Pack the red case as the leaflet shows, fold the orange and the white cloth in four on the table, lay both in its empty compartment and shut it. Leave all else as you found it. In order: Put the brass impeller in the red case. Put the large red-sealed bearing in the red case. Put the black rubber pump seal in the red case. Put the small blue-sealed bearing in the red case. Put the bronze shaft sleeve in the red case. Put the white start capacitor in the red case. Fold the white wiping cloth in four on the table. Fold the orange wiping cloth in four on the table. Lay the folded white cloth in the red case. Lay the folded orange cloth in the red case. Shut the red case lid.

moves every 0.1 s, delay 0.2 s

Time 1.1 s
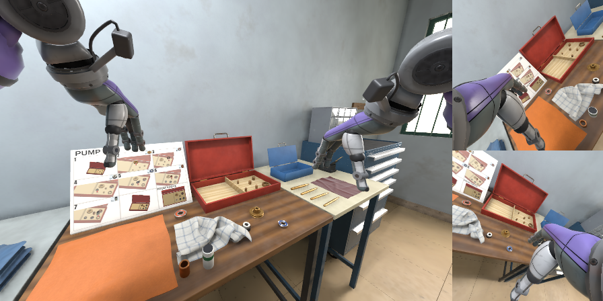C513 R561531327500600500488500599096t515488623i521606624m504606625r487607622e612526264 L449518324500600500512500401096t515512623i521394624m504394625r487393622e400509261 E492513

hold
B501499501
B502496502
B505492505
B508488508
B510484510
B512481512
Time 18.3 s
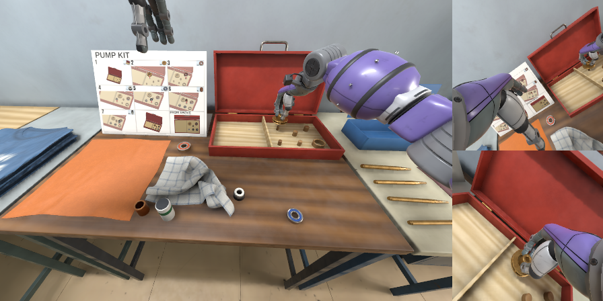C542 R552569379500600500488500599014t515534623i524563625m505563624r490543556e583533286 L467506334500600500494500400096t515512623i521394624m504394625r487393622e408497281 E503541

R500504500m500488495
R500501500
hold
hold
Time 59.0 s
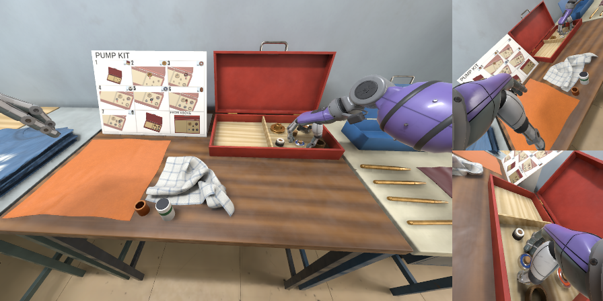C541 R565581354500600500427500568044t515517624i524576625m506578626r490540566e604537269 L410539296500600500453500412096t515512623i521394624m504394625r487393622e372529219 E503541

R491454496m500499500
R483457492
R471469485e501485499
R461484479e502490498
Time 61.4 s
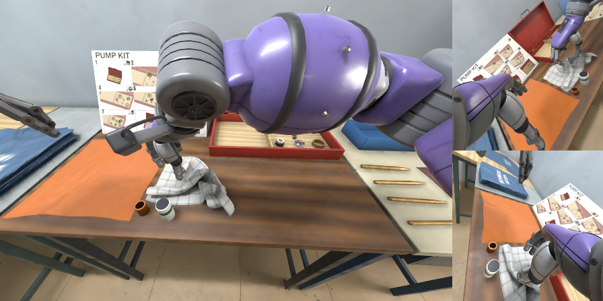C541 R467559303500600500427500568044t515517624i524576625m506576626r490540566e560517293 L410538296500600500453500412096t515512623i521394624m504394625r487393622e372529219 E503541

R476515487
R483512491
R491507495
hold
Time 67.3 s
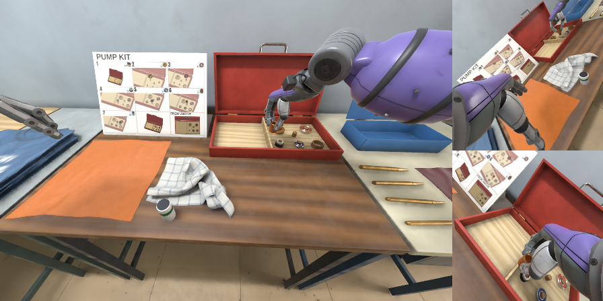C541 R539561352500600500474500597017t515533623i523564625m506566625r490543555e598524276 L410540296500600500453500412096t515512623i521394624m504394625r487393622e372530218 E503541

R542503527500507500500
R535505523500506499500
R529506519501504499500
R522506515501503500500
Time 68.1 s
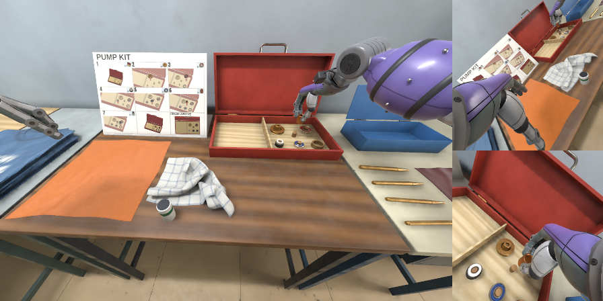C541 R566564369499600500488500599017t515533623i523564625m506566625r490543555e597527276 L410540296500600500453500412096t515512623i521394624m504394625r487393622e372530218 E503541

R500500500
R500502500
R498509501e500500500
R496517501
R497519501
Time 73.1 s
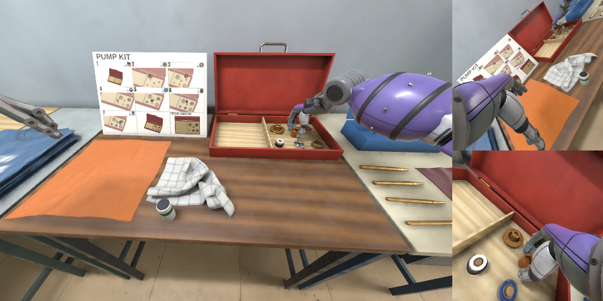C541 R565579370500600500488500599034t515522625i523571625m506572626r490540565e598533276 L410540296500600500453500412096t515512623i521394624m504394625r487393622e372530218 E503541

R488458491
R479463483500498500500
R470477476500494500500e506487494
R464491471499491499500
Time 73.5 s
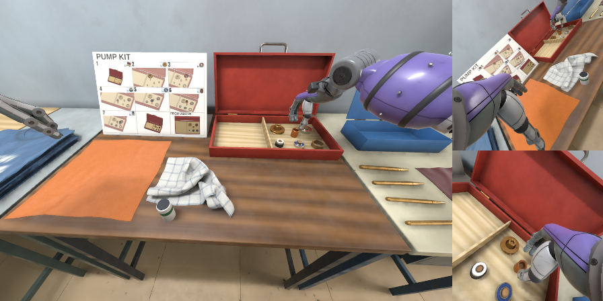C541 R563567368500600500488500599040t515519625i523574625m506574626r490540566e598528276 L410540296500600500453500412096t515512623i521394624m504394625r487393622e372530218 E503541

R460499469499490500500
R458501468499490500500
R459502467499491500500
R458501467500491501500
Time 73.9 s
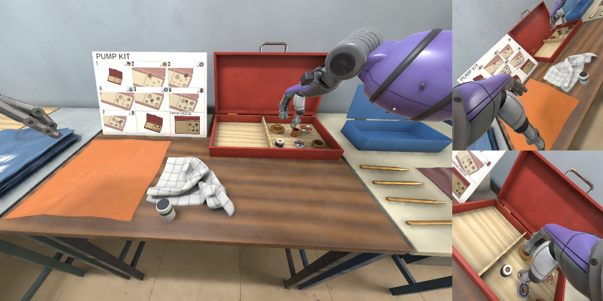C541 R548560356500600501477499597040t515519625i523574625m506575626r490540566e600525274 L410539296500600500453500412096t515512623i521394624m504394625r487393622e372530218 E503541

R459501468500492501500
R459501468499492500500e493495506
R458501468499491500500
R459500468499491500500
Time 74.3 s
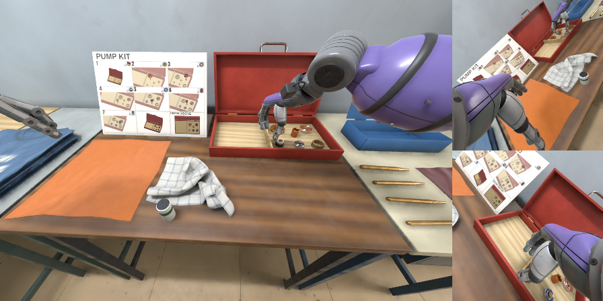C541 R529561341500600501464499593040t515519625i523574625m506575626r490540566e599525275 L410539296500600500453500412096t515512623i521394624m504394625r487393622e372530218 E503541

R459502467499491500500
R459501468500491500500
R458501468500492501500e479495514
R458501467499492501500
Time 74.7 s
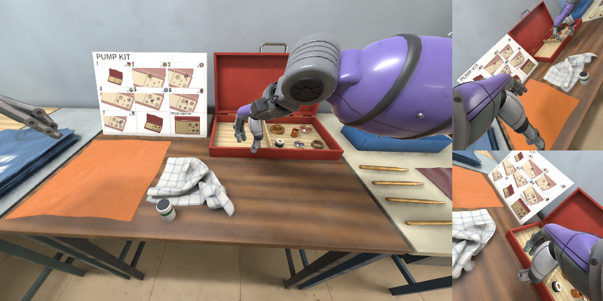C541 R511562327501600500452500588040t515519625i523574625m506575626r490540566e593524279 L410540296500600500453500412096t515512623i521394624m504394625r487393622e372530218 E503541

R458501467499491500500
R460500469500491500500
R460500468500492500500
R460501468500492500500
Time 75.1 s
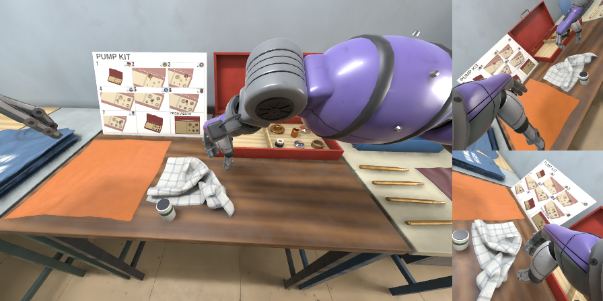C541 R493562313500600500441500581040t515519625i523574625m506575626r490540566e582522286 L410540296500600500453500412096t515512623i521394624m504394625r487393622e372530218 E503541

R463501472500492501500e467495510
R468500475499493501500
R472500477499494500500
R477501482500495500500
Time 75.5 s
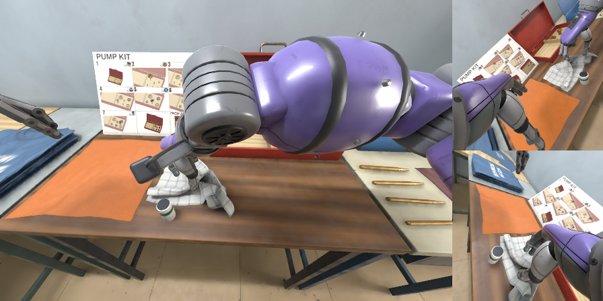C541 R475563300500600500432500573040t515519625i523574625m506575626r490540566e567521292 L410540296500600500453500412096t515512623i521394624m504394625r487393622e372530218 E503541

R486501490
hold
hold
R501500500
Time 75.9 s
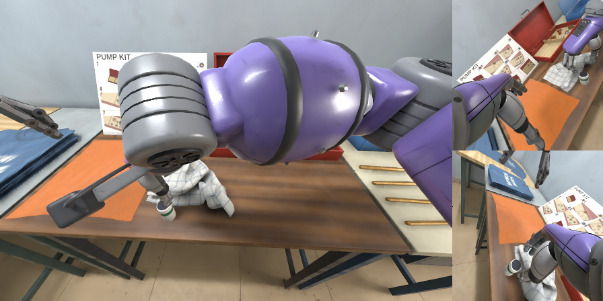C541 R465563292501600500427500568040t515519625i523574625m506575626r490540566e557520294 L410540296500600500453500412096t515512623i521394624m504394625r487393622e372530218 E503541

R500501499
R499510500
R498520500
R498524500
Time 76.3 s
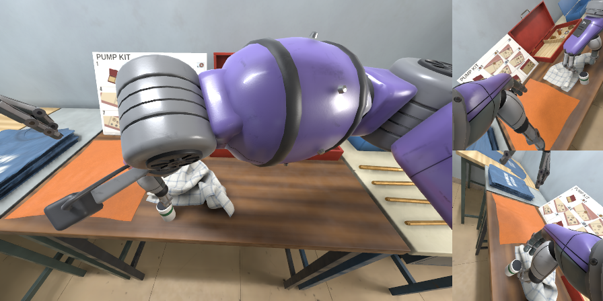C541 R465563292500600500427500568040t515519625i523574625m506575626r490540566e557520294 L410540296500600500453500412096t515512623i521394624m504394625r487393622e372530218 E503541

R499523500500500501500
R499518500e500509500
R500514500
R500507500
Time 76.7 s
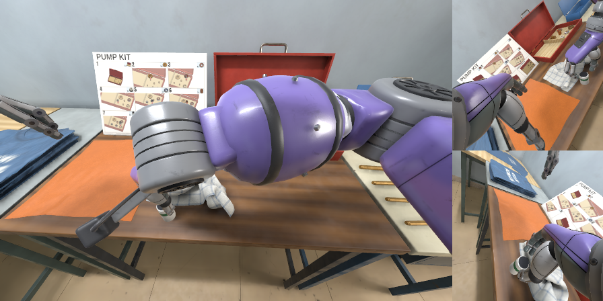C541 R465572292500600500427500568040t515519625i523574625m506575626r490540566e557526295 L410540296500600500453500412096t515512623i521394624m504394625r487393622e372530218 E503541

hold
hold
R500500500t500504500i500497500m500497500
Rt500506500i500492500m500494500
Rt500506500i500495500
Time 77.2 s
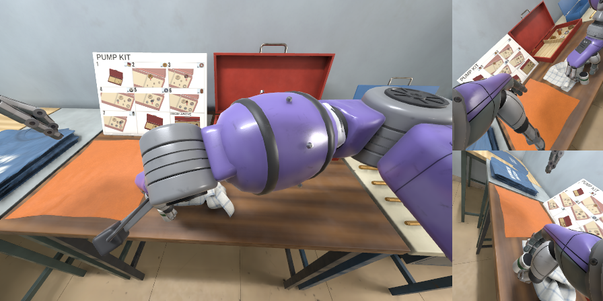C541 R465576292500600500427500568040t515519625i523574625m506575626r490540566e557528295 L410540296500600500453500412096t515512623i521394624m504394625r487393622e372530218 E503541

Rt500505500i500495500m500494500
Rt500505500i500496500m500495500
Rt500504499i500498500m500498499
Rt501515496i499493498m500493497r500500498
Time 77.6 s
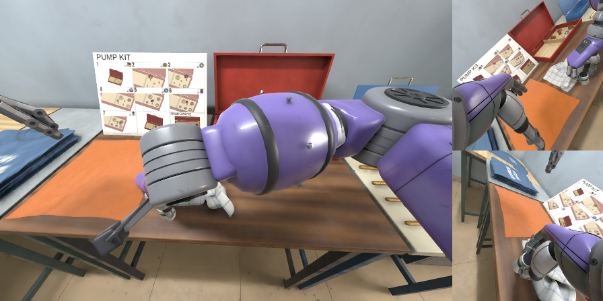C541 R465576292500600500427500568026t515526625i523567625m506568626r490540566e557528295 L410540296500600500453500412096t515512623i521394624m504394625r487393622e372530218 E503541

Rt503526491i499488496m499488495r500500497
Rr500500497
Ri499488496m499488495r500500497
Rt502522493m500488496r500500497
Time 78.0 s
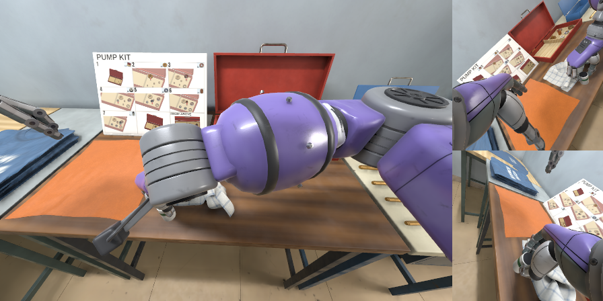C541 R465577292500600500427500568022t515529624i524565625m506566625r490540564e557528295 L410540296500600500453500412096t515512623i521394624m504394625r487393622e372530218 E503541

Rt502521493i498489497m500489496r500500497
Rt501520494i498490498m500490497r500500497
R500497500t501517495i498492498m500491497r500501497 Le500505503
R500481500500502500500t501516496m500492497
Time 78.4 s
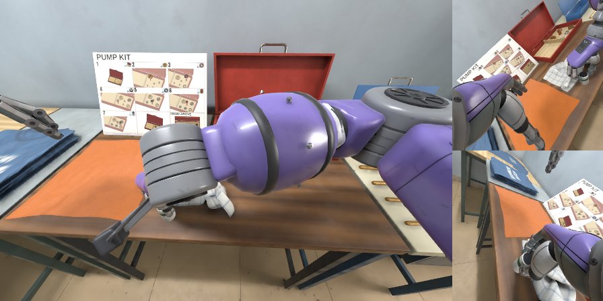C541 R465577292500600500427500568022t515528624i524565625m506566625r490540560e557528295 L410540296500600500453500412096t515512623i521394624m504394625r487393622e372530218 E503541

R501464501500505500500t501514496i499493497m500493497r500501498
R505455503500506500500t501513497i499494498r500501499
R512458506500506499500t501512497m500494498r500501499
R525472514500507499500t501514496i499493499m500493498r500501499e521483494
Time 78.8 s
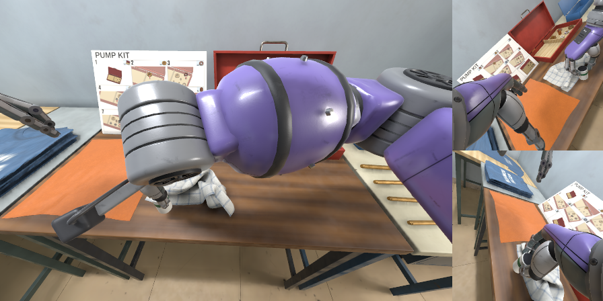C541 R465564292499600500430500572023t515528624i523565625m506566625r490541557e556523294 L410538296500600500453500412096t515512623i521394624m504394625r487393622e372530219 E503541

R537485520500508500500t501515495i499493498r500501499e535491491
R543494523500508500500t501515496
R543499524500507500500
R543501524500506499500t501516496i499492498m499492497
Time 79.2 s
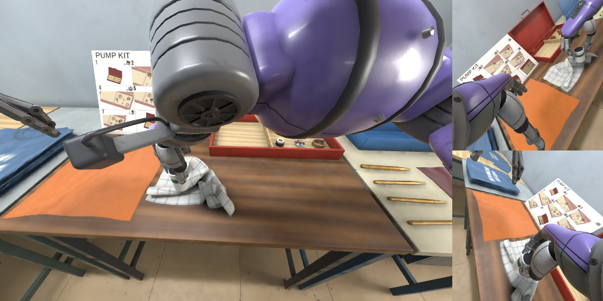C542 R477554298499600500439500579023t515528624i523565625m507566625r490543556e565516292 L410539296500600500453500412096t515512623i521394624m504394625r487393622e372530219 E503541

R542500523500506499500t501517495m499491497
R542500523500506500500
R543500523500507500500e534504480
R543500524500507499500t501516496m500492497e530502480
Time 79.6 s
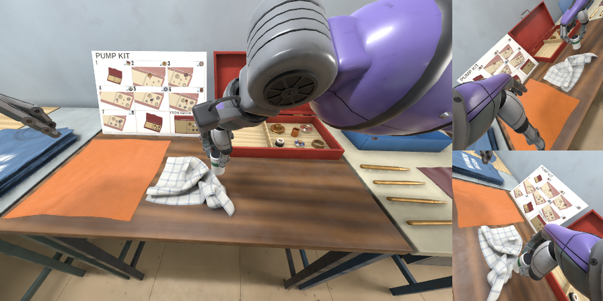C541 R496554309500600500447500584022t515528624i523565625m506566625r490543556e583519285 L410539296500600500453500412096t515512623i521394624m504394625r487393622e372530218 E503541

R543499524500507499500e527503480
R542500523500506499500
R543500523500506500500t500514496m500493497
R543500523500506500500i499493498
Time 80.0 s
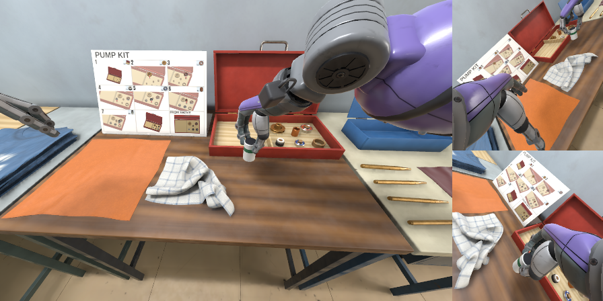C541 R515553319500600500455500590022t515528624i523565625m506566625r490543556e596520276 L410538296500600500453500412096t515512623i521394624m504394625r487393622e372529219 E503541

R542500523500507499500t500513496
R544500524500507499500
R544500524501507500500e512500485
R543500524501506500500t501516496i499493498
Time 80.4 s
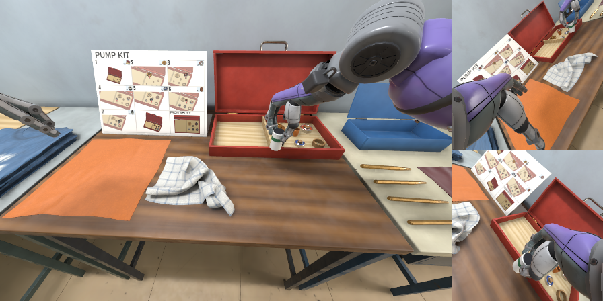C541 R534553329500600500464500593023t515528624i523565625m506566625r490543556e605523268 L410538296500600500453500412096t515512623i521394624m504394625r487393622e372529219 E503541

R543500523500506499500t501517495i499492498m500492497
R543500524500507500500t501518495
R543500524501507500500
R542501522501507499500t501517495
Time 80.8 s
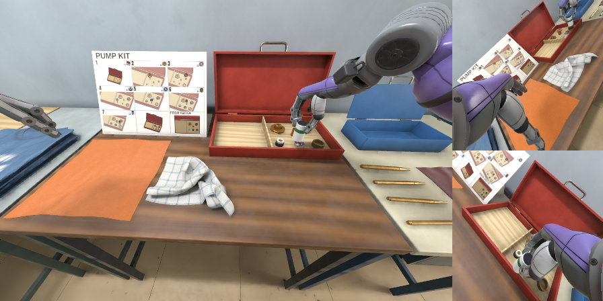C541 R554554339500600500473500596022t515528624i524565625m506566625r490543556e609525263 L410539296500600500453500412096t515512623i521394624m504394625r487393622e372530218 E503541

R541503522500507499500
R536505520500506500500
R529506516501504500500e500500501
R522505512501503499500e500499500
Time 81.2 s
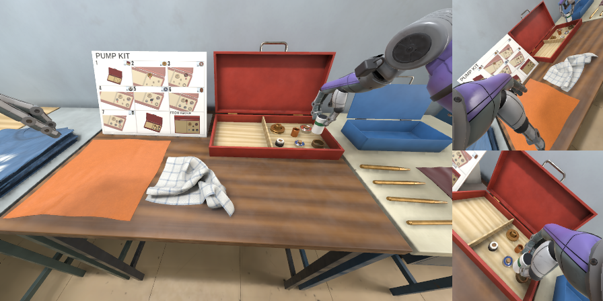C541 R572555349500600500483500599022t515528624i524565625m506566625r490543556e610526262 L410539296500600500453500412096t515512623i521394624m504394625r487393622e372530218 E503541

R515504508e499500502
R508502505500501500500t501516496
hold
hold
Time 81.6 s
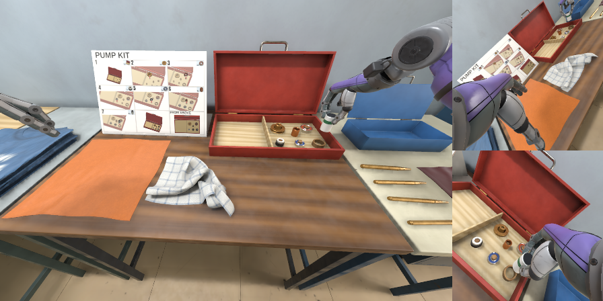C541 R581556354500600500487500599022t515528624i524565625m506566625r490543556e610526262 L410538296500600500453500412096t515512623i521394624m504394625r487393622e372529219 E503541

Rm500493498
R500502500t501515496i499493498
R500510500498500500500t501514496
R501518501495500499500m500493498
R500522502493500499500t501513496i499494498
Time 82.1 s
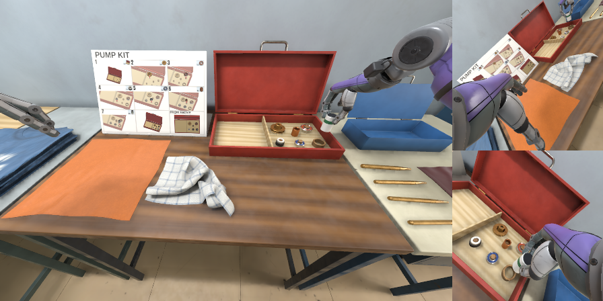C541 R581556354500600500487500599023t515528624i524565625m507566625r490543556e610526262 L410538296500600500453500412096t515512623i521394624m504394625r487393622e372529219 E503541

R499521503491500499500m500494498
R499516504491500499500
R499512504493500499500t501515496i499493498m499493497
R500508502496500499500t501517496i499491498m499492497
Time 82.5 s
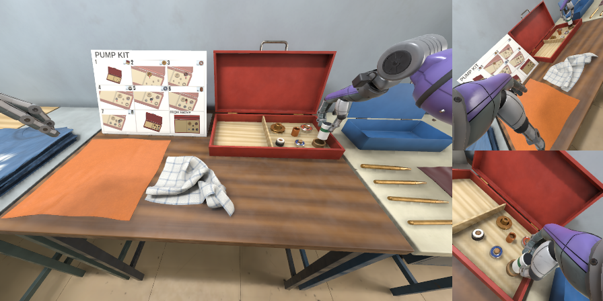C541 R581565354501599490488510599023t515528624i524565625m507566626r490543556e607528266 L410538296500600500453500412096t515512623i521394624m504394625r487393622e372529219 E503541

R500505500t501517495m499491497
R499503502t501518495
R499501504501500500500t501516495m500492497
R500501503503500500500t501515496i499492498
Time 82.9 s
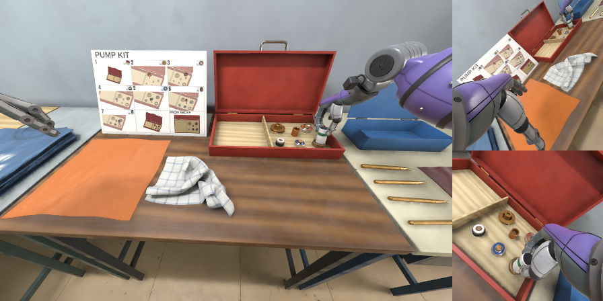C541 R581569355502598483488517598022t515528624i524565625m506566625r490543556e604528269 L410538296500600500453500412096t515512623i521394624m504394625r487393622e372529219 E503541

R501500499506500501500t501514496i499493498m500493497
R501500496509500501500m500494498
R501501495511500502500t501513497i499494498
R501502495510500502500
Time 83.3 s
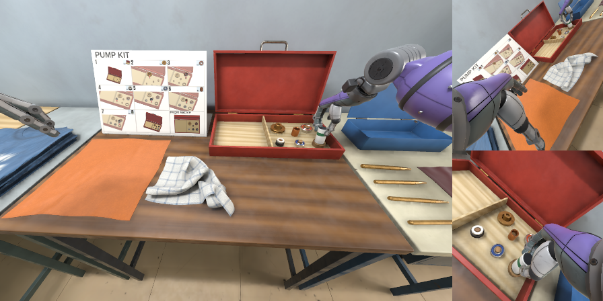C541 R581569356502599489488512599022t515528624i524565625m506566625r490543556e607530266 L410538296500600500453500412096t515512623i521394624m504394625r487393622e372529219 E503541

R501501496508500501500
R500501498
hold
hold
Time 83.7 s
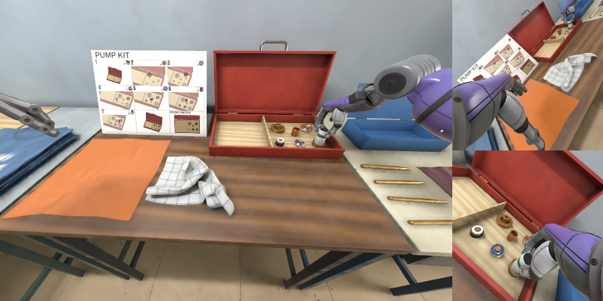C541 R581570354500600501488499599023t515527624i524565625m506566625r490543556e611532261 L410538296500600500453500412096t515512623i521394624m504394625r487393622e372529219 E503541

hold
R501502500
R501504500499500500500
R501505500498500501500e499499501
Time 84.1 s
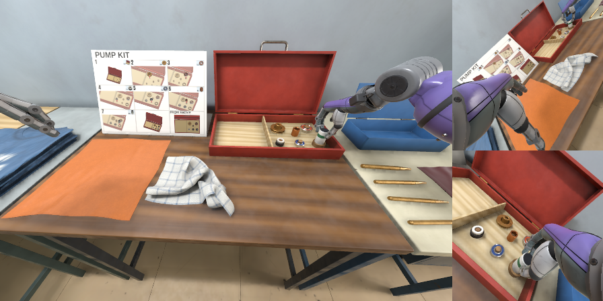C541 R581570354500600502488498599023t515527624i524565625m506566625r490543556e612532260 L410538296500600500453500412096t515512623i521394624m504394625r487393622e372529219 E503541

R500506500e500499499
R500506500e500501500
R500505500e500500501
hold
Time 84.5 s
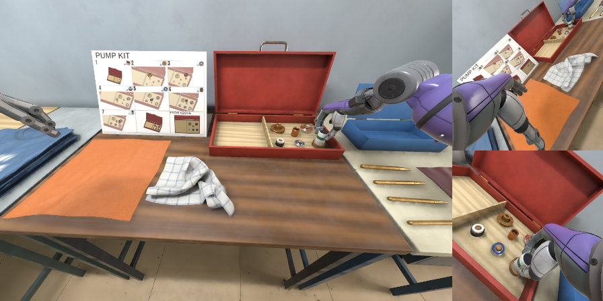C541 R581573354499600500487500599023t515527624i524565625m506566625r490543556e611532260 L410539296500600500453500412096t515512623i521394624m504394625r487393622e372530219 E503541

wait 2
R500500500
hold
Rt502514496i498494498
hold
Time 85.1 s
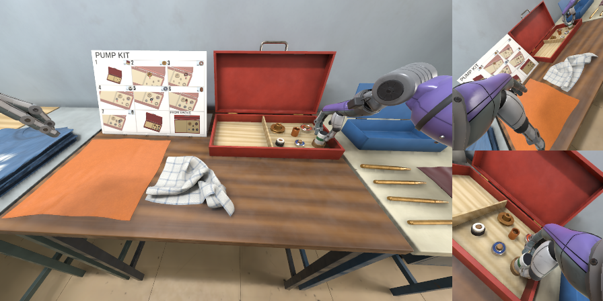C541 R581573354499600500487500599023t515527624i524565625m506566625r490543556e611532260 L410538296500600500453500412096t515512623i521394624m504394625r487393622e372529219 E503541

Rt501510498i499496499m500496499
Rt500503500i500498500m500499500
Rt499499500i501500500m500501500
Rt500499500i501501500m500501500
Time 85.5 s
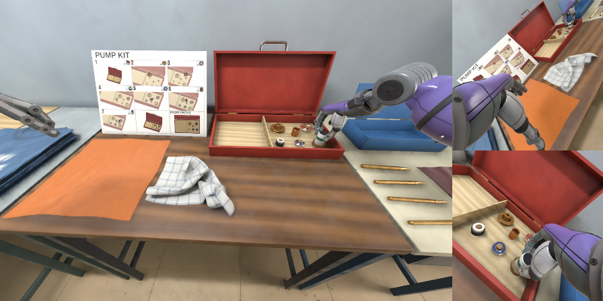C541 R581573354499600500487500599023t515527624i523565625m506566625r490543556e611532260 L410538296500600500453500412096t515512623i521394624m504394625r487393622e372529219 E503541

Rt500498500i500502500m500502500
Rt500498500i500503500m500503500
Rt500494500i500506500m500506500r500499502
Ri500506500r500499505
Rm500504500r500498507
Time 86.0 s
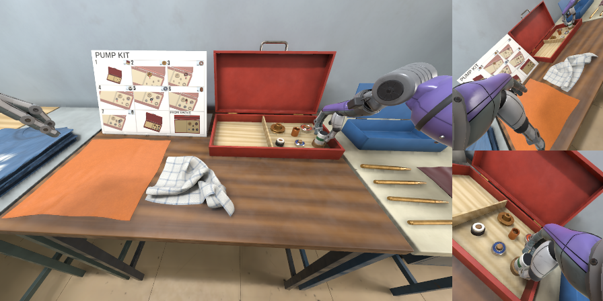C541 R581573354499600500488500599028t515524625i524568625m506568626r490543556e611532260 L410538296500600500453500412096t515512623i521394624m504394625r487393622e372529219 E503541

Rt500499500r500498506
Rr500499505
hold
Rr500500502
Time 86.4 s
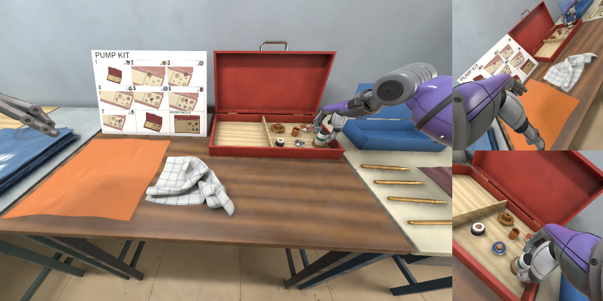C541 R581573354499600500488500599039t515519625i524573625m506574626r490540563e611532260 L410538296500600500453500412096t515512623i521394624m504394625r487393622e372529219 E503541

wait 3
Lr500503501
Li501500500m501500500r500525500
Li502500500m502500500r501555484
Li502500500r502558458
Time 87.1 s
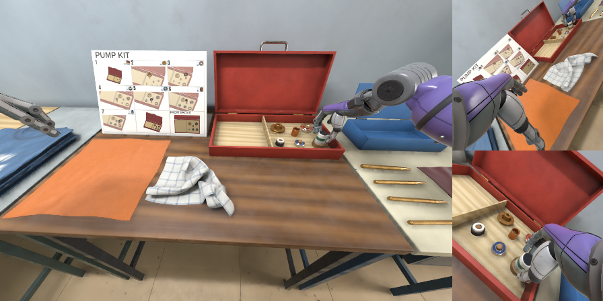C541 R581573354499600500488500599039t515520625i524574625m506574626r490540566e611532260 L410538296500600500453500412096t515512623i521394624m504394625r488394622e372529219 E503541

Lr502536447
Lr501510465
Lr501501485
Lr501500495
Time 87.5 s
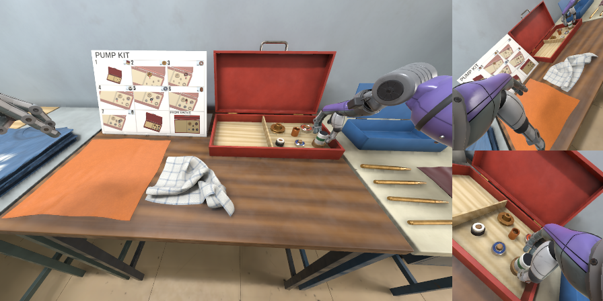C541 R581573354499600500488500599039t515520625i524574625m506574626r490540566e611532260 L410538296500600500453500412096t515512623i523394624m506394625r489459582e372529219 E503541

R500496500 L503501501500502500500t500497501i500506501m500503500
R499481499 L514506506500508500500t500491501i500512501m500509500
R495466497 L525512511500513500500t500488501i501514501m500512500
R485463492 L530515513500516500500t500489500i501512500m500512500
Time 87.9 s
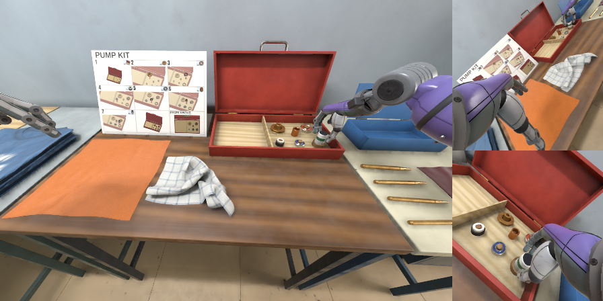C541 R581572354499600500488500599039t515520625i524574625m506574626r490540566e611531260 L410538296500600500452500412096t515512623i523396625m506394625r490459566e372529219 E503541

R474468486 L531515513500517500500t500489500i500511500m500512500
R465484481 L531514513500517500500t500487500i500511500m500512500
R459498477500501499500e501495498 L532515514500518500500t500486500i500511500m500512500
R458506476 L531515514500517500500t500488500i500512500m500512500
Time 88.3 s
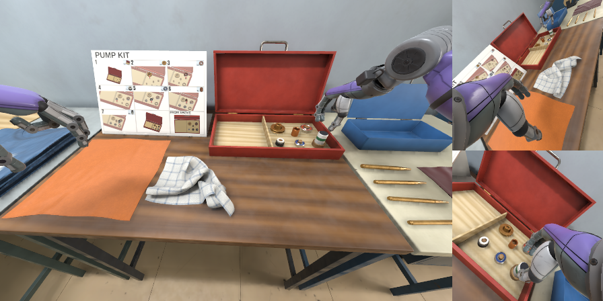C541 R575558350499600500488500599039t515520625i524574625m506574626r490540566e611527261 L423544301500600500433500425071t515497624i524414626m506410625r490459566e372527227 E503541

R457507476 L531514513500517500500t500490500i500512500m500512500
R457508476500500501500 L531514513501517499500t500491500i500506500m500512500
R456508475 L532515514501518499500t500491500i500505500m500505500
R457507475500501500500e488498515 L532515514500517500500t500497500m500504500
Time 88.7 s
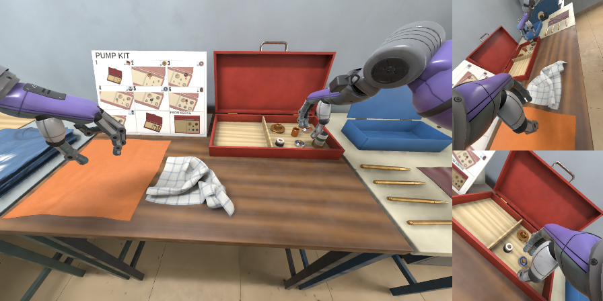C541 R554559339500600501489499599039t515520625i524574625m506574626r490540566e610526263 L438552308499600500414499449037t515480624i524430626m506427625r490459566e375526244 E503541

R457507476e486497517 L532515514500517500500t500496500e513498536
R457507476e484498519 L532515514500517500500t500497499i500503499m500503499
R458507477500500500500 L530513513501517500500t501491498i499505499m500505499r500500498
R462506479500501500500 L528513511501516500500t500499500i500499500m501500500r499500500
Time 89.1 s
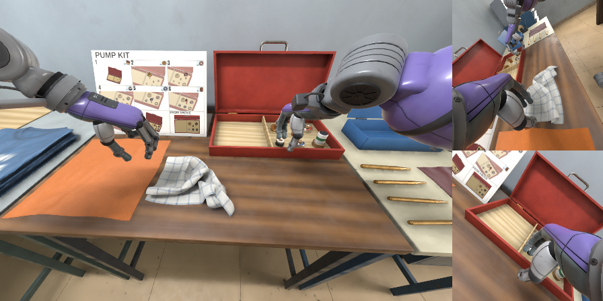C541 R538562329500600501490499599039t515520625i524574625m506574626r490540566e606526268 L451557313500600500405500470027t515475625i524433626m506433625r490459566e379525256 E503541

R467506481 L524512510500513500500
R473505485 L520509509500511500500t499504501i500497500
R480504489 L517507507500509500500m500499500r500500501
R490502494 L509504504
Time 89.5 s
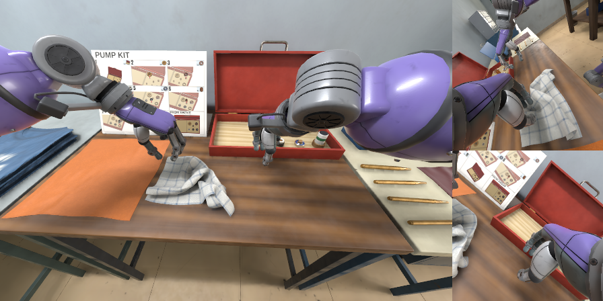C541 R521565320500600502491498600039t515520625i524574625m506574626r490540566e597526277 L463563318499600500400499493022t515471624i524434625m507434625r490459565e387526269 E503541

hold
hold
hold
R500500500 B499501500
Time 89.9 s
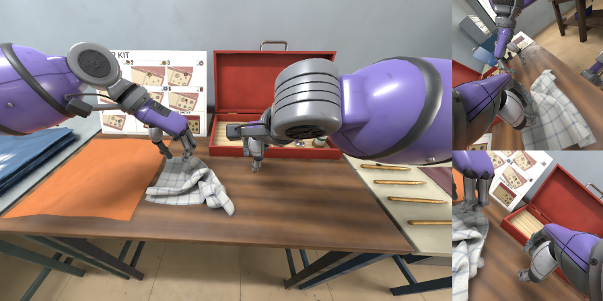C541 R515566317500600502491499600039t515520625i524574625m506574626r490540566e592526280 L467565320499600500400499501025t515473624i523433625m507433625r490459566e391527274 E503541

B491505500
B477512500
R498498498501500500500 B464520500
L498498496501501499500 B457524500
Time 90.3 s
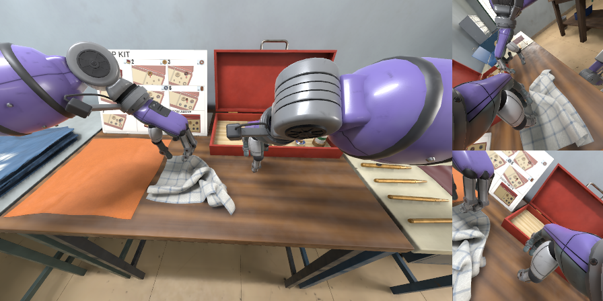C542 R515566317500600501491499600039t515520625i524574625m506574626r490540566e593526280 L467565320499600500400499501025t515473624i523433625m507433625r490459566e391527274 E503541

B458523500
R501501501 L501501501500500500500 B466518500
B480511500
hold
